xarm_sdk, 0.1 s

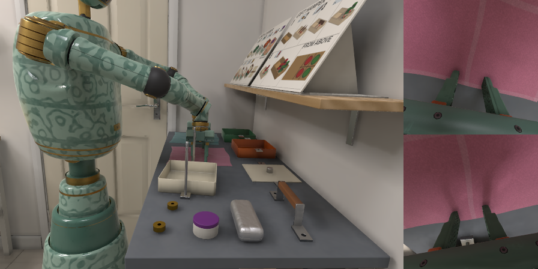R 468 21 15, 2 -26 -97, 100 10 0, 40. L 449 247 13, 0 0 -100, -100 -9 0, 40. Base. Camera 511 -920 335, -4 97 -22, 100 5 4
right.set_servo_cartesian([468.3, 20.7, 15.2, -179.8, 15.0, 95.6])
right.set_gripper_position(306)
left.set_servo_cartesian([448.7, 247.3, 13.2, -179.9, 0.0, -84.7])
left.set_gripper_position(308)
base.move(0.0, 0.0, 0.0)

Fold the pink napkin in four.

right.set_servo_cartesian([468.6, 20.8, 11.8, -179.6, 14.9, 95.6])
right.set_gripper_position(308)
left.set_servo_cartesian([449.0, 246.4, 8.8, -180.2, -0.1, -84.8])
base.move(0.1, 0.0, 0.0)
